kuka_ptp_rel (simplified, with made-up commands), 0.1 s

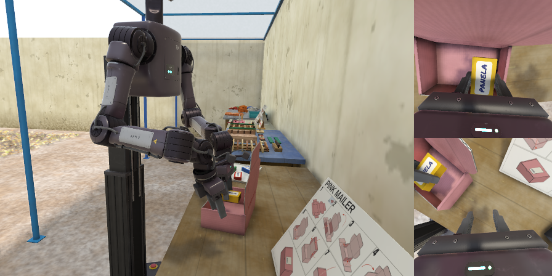R joints -6 19 18 93 -81 -50 24, 415 -294 151, 23 28 -93, 69 -73 -5, 45. L joints 13 -4 -54 76 0 -80 52, 405 -96 121, 17 0 -99, -3 -100 0, 51. Torso joints 938. Base. Camera 587 -1016 520, -28 94 -19, 96 29 2

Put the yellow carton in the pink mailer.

R: PTP_REL {A1 0.00, A2 0.01, A3 0.04, A4 0.04, A5 -0.09, A6 0.02, A7 0.07}
L: PTP_REL {A1 0.43, A2 0.22, A3 0.03, A4 -0.04, A5 -2.72, A6 0.00, A7 2.63}
L: GRIP(48.5)
